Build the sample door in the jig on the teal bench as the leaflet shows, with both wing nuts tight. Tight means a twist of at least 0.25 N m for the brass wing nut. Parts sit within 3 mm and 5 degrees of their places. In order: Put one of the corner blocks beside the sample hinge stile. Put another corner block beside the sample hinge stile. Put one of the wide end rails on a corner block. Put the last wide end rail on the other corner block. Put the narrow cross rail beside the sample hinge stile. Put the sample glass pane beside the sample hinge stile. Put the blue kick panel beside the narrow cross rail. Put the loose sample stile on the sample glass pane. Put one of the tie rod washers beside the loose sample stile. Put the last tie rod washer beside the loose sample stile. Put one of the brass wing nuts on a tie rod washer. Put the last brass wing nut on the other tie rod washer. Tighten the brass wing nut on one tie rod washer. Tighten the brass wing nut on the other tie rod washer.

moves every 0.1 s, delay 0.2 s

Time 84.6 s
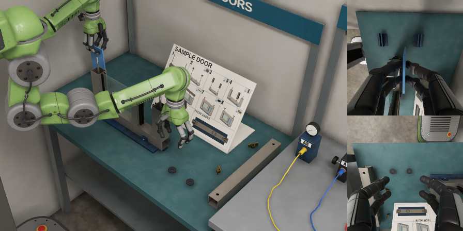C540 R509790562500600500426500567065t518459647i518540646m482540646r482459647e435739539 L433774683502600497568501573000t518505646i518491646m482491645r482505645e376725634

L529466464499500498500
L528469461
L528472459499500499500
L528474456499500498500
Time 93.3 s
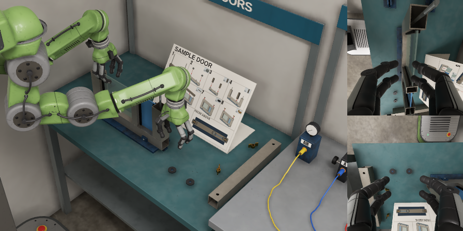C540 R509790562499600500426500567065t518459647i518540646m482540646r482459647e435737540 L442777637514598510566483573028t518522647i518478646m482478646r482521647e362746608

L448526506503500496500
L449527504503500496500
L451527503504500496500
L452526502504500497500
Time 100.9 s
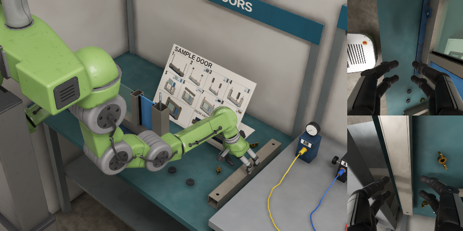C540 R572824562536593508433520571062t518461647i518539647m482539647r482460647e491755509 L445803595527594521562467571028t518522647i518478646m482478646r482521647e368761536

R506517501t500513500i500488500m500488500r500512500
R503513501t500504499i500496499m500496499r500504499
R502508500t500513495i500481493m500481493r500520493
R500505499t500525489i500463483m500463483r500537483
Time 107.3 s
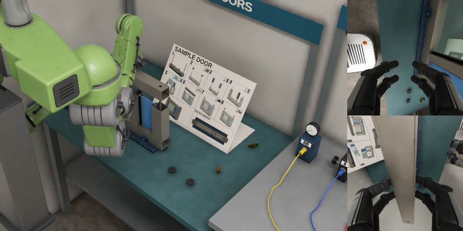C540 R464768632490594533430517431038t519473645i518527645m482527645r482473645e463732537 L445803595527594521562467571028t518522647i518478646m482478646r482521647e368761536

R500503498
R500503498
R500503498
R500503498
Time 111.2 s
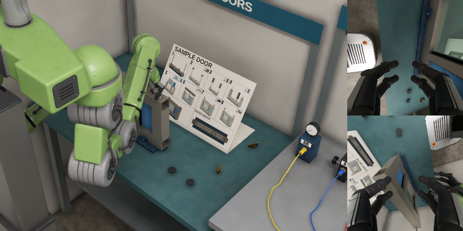C540 R487769584496598522408505461057t519463647i518537647m482537647r482463647e466740506 L445803595527594521562467571028t518522647i518478646m482478646r482521647e368761536

R534530469493513500500
R533534472493513500500
R532536474493512500500
R531537475493511500500
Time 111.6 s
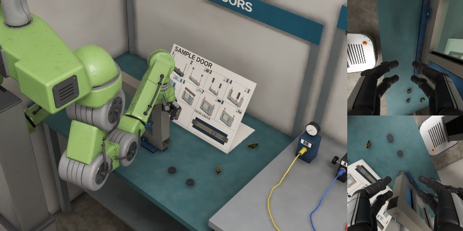C540 R499780573498599514403502476057t519463647i518537647m482537647r482463647e467744500 L445803595527594521562467571028t518522647i518478646m482478646r482521647e368761536

R529538476493511499500
R528540476493510499500
R526541477495508499500
R524542479496505499500
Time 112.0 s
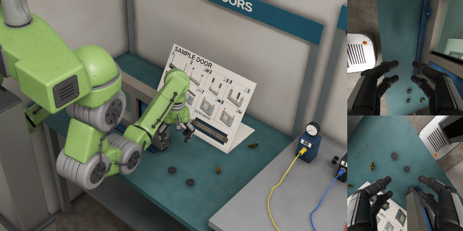C540 R514798561499600503400500493057t519463647i518536647m482537647r482463647e469749498 L445803595527594521562467571028t518522647i518478646m482478646r482521647e368761536

R521543481
R517543484499501499500
R512539489
R507532493500500499500
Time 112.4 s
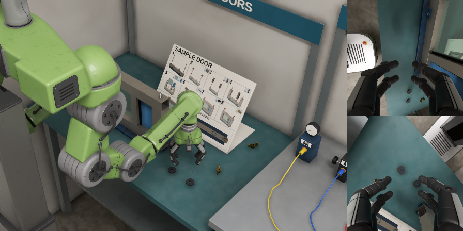C540 R522816554499600500400499497057t519463647i518536647m482537647r482463647e471755497 L445803595527594521562467571028t518522647i518478646m482478646r482521647e368761536

R503523496
R501515498
R500508499
hold
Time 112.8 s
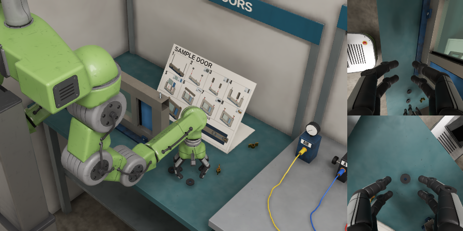C540 R524825553500600500400500496057t519463647i518536647m482537647r482463647e471758497 L445803595527594521562467571028t518522647i518478646m482478646r482521647e368761536

hold
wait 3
R498500500
hold
hold
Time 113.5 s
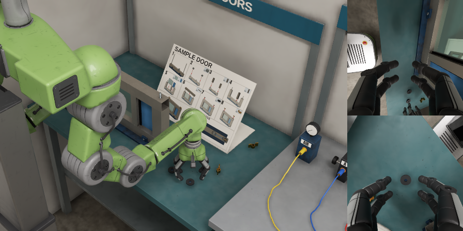C540 R524826553500600500400500496057t519463647i518536647m482537647r482463647e471759496 L445803595527594521562467571028t518522647i518478646m482478646r482521647e368761536

hold
R499505499t500505500i500495500m500495500r500505500
R499510499
R499512499t500505500i500495500m500495500r500505500
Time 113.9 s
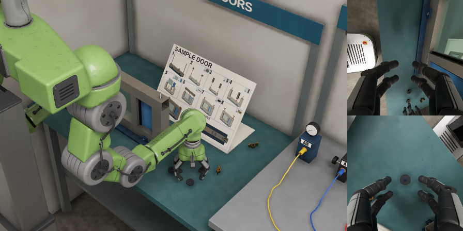C540 R523827553500600500400500496053t519466647i518534647m482534647r482465647e471759496 L445803595527594521562467571028t518522647i518478646m482478646r482521647e368761536

R500511500t500506500i500495500m500495500r500505500
R500511500t500506500i500494500m500495500r500506500
R499509500t500506500i500494500m500495500r500506500
R499508499t500506500i500494500m500495500r500506500
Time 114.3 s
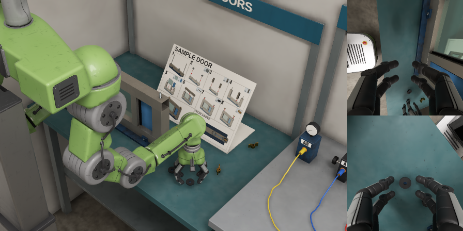C540 R523832553500600500400500496041t519472647i518529647m482529647r482471647e471760497 L445803595527594521562467571028t518522647i518478646m482478646r482521647e368761536

R499507499t500506500i500494500m500495500r500506500
R500506499t500506500i500494500m500495500r500506500
R499505500t500506500i500494500m500495500r500506500
R499503500t500506500i500494500m500495500r500506500
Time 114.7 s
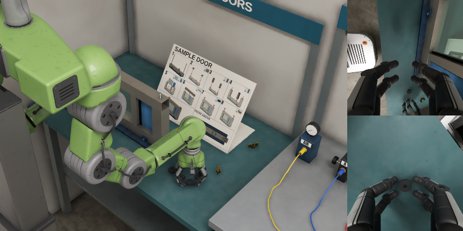C540 R523835553500600500400500496025t519480647i518521647m482523647r482479647e472761497 L445803595527594521562467571028t518522647i518478646m482478646r482521647e368761536

R500502500t500506500i500494500m500495500r500506500
Rt500506500i500494500m500495500r500506500
Rt500505500i500494500m500495500r500506500
Ri500495500m500495500r500505500
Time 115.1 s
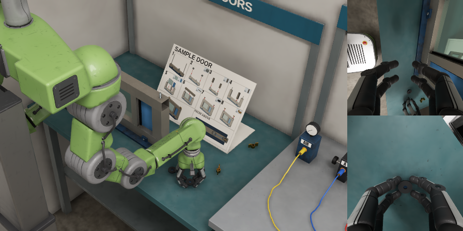C540 R523836553500600500400500496010t519488647i518514647m482517647r482485647e472761497 L445803595527594521562467571028t518522647i518478646m482478646r482521647e368761536

Rm500494500
Rt500502499i500497499m500497499r500503499
Rt500506498i500491497m500492497r500509497
Rt500508496i500487495m500489495r500513495
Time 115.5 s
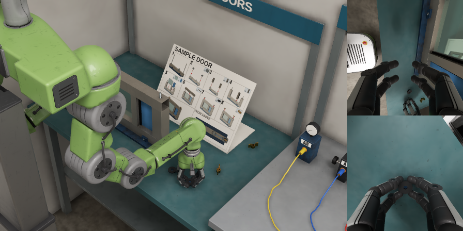C540 R523836553500600500400500496006t519490647i518512647m482513647r482488647e472761497 L445803595527594521562467571028t518522647i518478646m482478646r482521647e368761536

R499500499i500490496m500491496r500511496
Rt499503498i500494497m500495498r500507497
Rt499502499i500496498m500498499r500504498
hold
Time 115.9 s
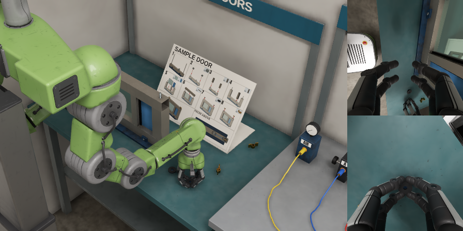C540 R523836553500600500400500496000t519493645i518508646m482509645r482492646e472761497 L445803595527594521562467571028t518522647i518478646m482478646r482521647e368761536

R500498499i500494498m500496499r500506498
R499489500t499504499i500492497m500494498r500508497
R499478501t499505498i500491496m500493497
R498465505
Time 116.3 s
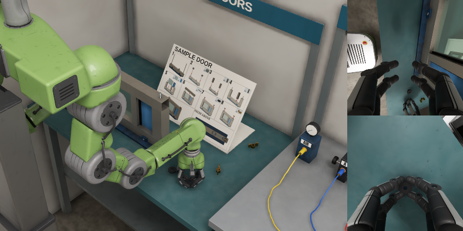C540 R523833553500600500400500496000t519493646i518509646m482510645r482492646e471761497 L445803595527594521562467571028t518522647i518478646m482478646r482521647e368761536

R497456509t500503499i500494498m500496499r500506498
R496450516t500502499i500495498m500498499r500504498
R495449521t499501500i500496499m500498500
R494449525i500497499m500499500r500502499
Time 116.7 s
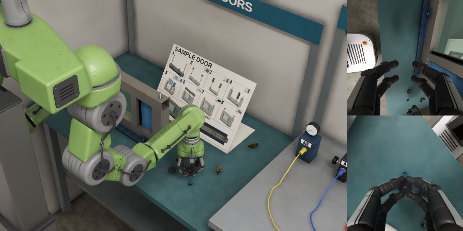C540 R522816558501600500400501496000t519492646i518509646m482510645r482491646e472757498 L445803595527594521562467571028t518522647i518478646m482478646r482521647e368761536

R492450526t499500500i500498499m500499500
R491450526i500498499m500500499r500501500
R490449527m500501500
R489450526i500499500
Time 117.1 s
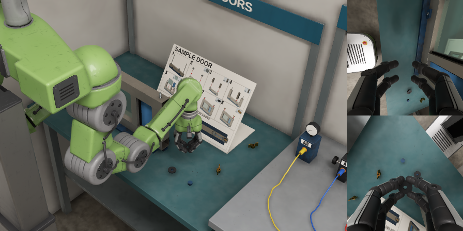C540 R519795569501600500400501497002t519492646i518509646m482511645r482491646e475749506 L445803595527594521562467571028t518522647i518478646m482478646r482521647e368761536

R488450525i500498499
R486451525m500499500r500502499
R483453526
R480458527
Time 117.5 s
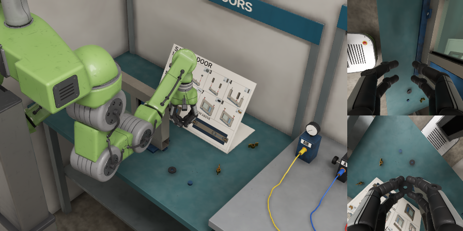C540 R515777579501600500400501496002t519492646i518510646m482511646r482491646e477737515 L445803595527594521562467571028t518522647i518478646m482478646r482521647e368761536

R476464530i500497499
R473478533
R471492533
R473505529
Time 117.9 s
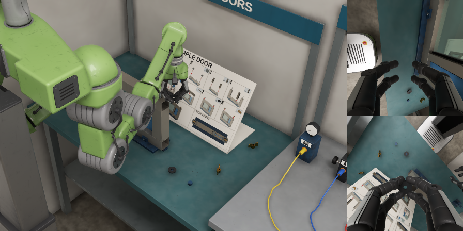C540 R505763591500600500400500496002t519492646i518510646m482511646r482491646e476726525 L445803595527594521562467571028t518522647i518478646m482478646r482521647e368761536

R478512523
R486514514
R493512506
R497508501
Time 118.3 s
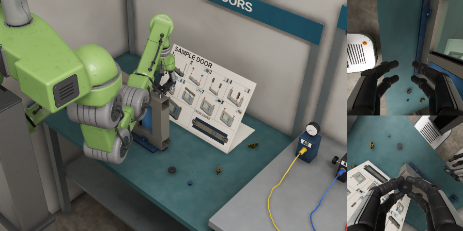C540 R496767602500600499400500496002t519492646i518510646m482511646r482491646e474728533 L445803595527594521562467571028t518522647i518478646m482478646r482521647e368761536

hold
hold
hold
hold
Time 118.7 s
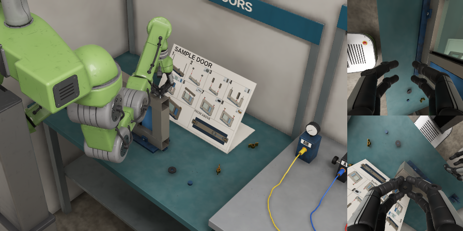C540 R496768603500600500400500496002t519492646i518510646m482511646r482491646e474730533 L445803595527594521562467571028t518522647i518478646m482478646r482521647e368761536

hold
hold
R501499498
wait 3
R499501499
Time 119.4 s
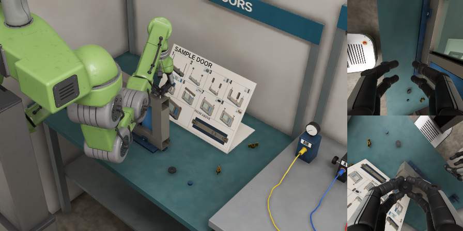C540 R496768602500600500400500496002t519492646i518510646m482511646r482491646e474730533 L445803595527594521562467571028t518522647i518478646m482478646r482521647e368761536

R500503499
R500504498
R500504498e500499498
R500504498
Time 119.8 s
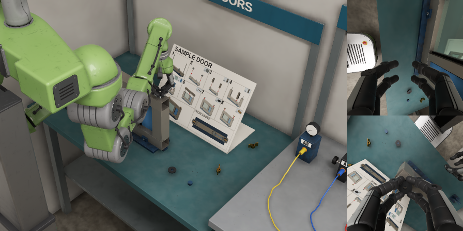C540 R496770602500600500400500496002t519492646i518510646m482511646r482491646e474731532 L445803595527594521562467571028t518522647i518478646m482478646r482521647e368761536

R500504499
R499505499
R499504499
R500504499
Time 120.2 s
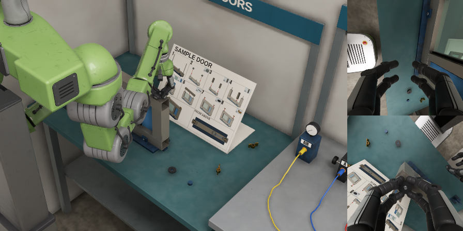C540 R496772602500600500400500496002t519492646i518510646m482511646r482491646e474731532 L445803595527594521562467571028t518522647i518478646m482478646r482521647e368760536

R500505498
R500503499
R500499499
Rt500501499i500496499m500498499r500503499
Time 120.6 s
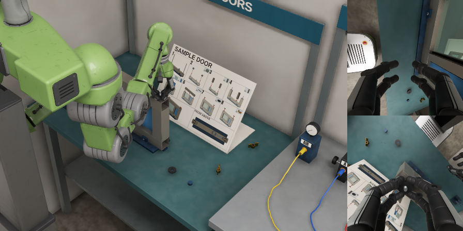C540 R496773602500600500400500496002t519492646i518509646m482511646r482491646e474733532 L445803595527594521562467571028t518522647i518478646m482478646r482521647e368760536

hold
hold
hold
hold
hold
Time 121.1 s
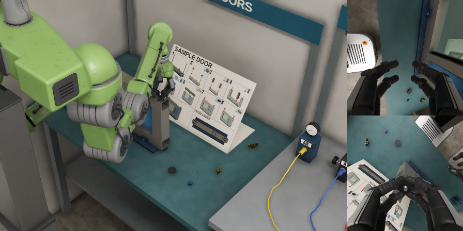C540 R496773602500600500400500496002t519492646i518509646m482510645r482491646e474732532 L445803595527594521562467571028t518522647i518478646m482478646r482521647e368760536

R500499498t499500500i500498499m500499500r500502499
R500498498t499495501i500504500m500504501r500496500
Rt499490501i500509500m500508501r500491500
R500497499t500489501i500510501m500509501r500490501
R499488499500499500500t500492500i500509500m500508500r500491500
R501478498500498500500t500497500i500505500m500504500r500496500e501479501 Le500501500
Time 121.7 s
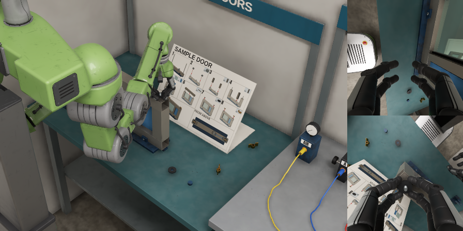C540 R496772602500600500400500496020t519481647i518518647m482518647r482482646e474732532 L445803595527594521562467571028t518522647i518478646m482478646r482521647e368760536

R507471494500492500500i500502500
R515471488500485500500 L502499498
R527476478500478500500 L510501494499500501500
R539483469500472500500 L520501490499500502500
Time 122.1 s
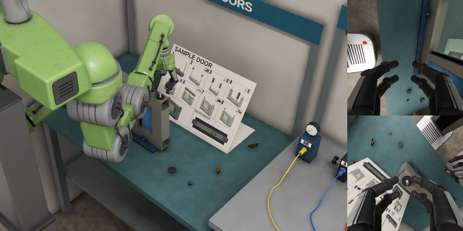C540 R500761599500600500402500481026t518479647i518521647m482521646r482480646e475723531 L446803594527594520562467571028t518522647i518478646m482478646r482521647e368760536

R545495463500468500500 L534502485497500504500
R544507460499465500500 L544504481496500506500
R539519459499464500500e510512476 L551504478495501507500
R534527460500464500500e507522477 L552505476494501507500
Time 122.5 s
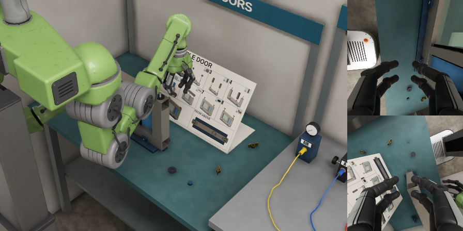C540 R516760586500600501417500444025t518480647i518521647m482521646r482480646e480719521 L458805589522596517564473572028t518522647i518478646m482478646r482521647e377761545

R529534461500464499500e504527478 L552507475493501507500e532499512
R525536462499463499500e502523479 L552509475493500507500
R522540462499463499500 L552514477493500508500
R522543463499464500500 L551518480494501508500
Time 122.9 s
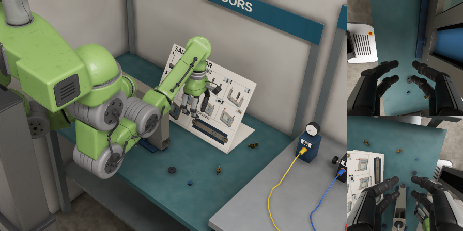C540 R530775568500600500463500407025t518480647i518521647m482521646r482480646e482729511 L482809577510599508567488573028t518522647i518478646m482478646r482521647e399760553

R522544465500466500500 L546523482495501506500
R521541468500469500500 L541525485495500505500
R517535472500474499500 L532525489
R514528477500480499500 L524521492
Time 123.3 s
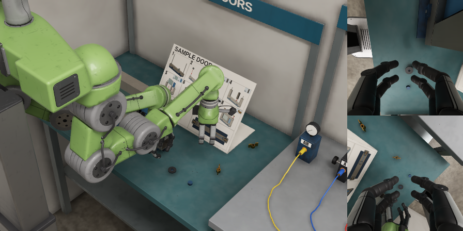C540 R539793554499600500509500400025t518480647i518521647m482521646r482480646e482736504 L501819570499600500568500574028t518522647i518478646m482478646r482521647e423754556

R510519484500486499500 L514518495
R506513489500491500500 L507513498
R502505495500495499500 L502508500
L500502501500501499500
